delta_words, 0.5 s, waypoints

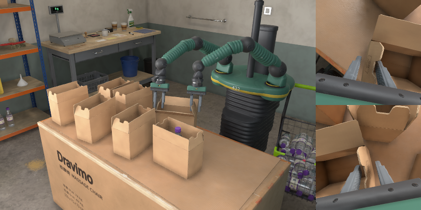R 1 783 1674, -6 97 -25, -97 1 26, 38. L 222 782 1615, -6 97 -25, -97 1 26, 38. Base. Camera 978, 0 42 91, 100 1 0

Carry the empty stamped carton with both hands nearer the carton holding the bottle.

R left 3 down 29 near 7 cw 1 close 11 L right 3 down 30 near 9 tipaway 0 close 13
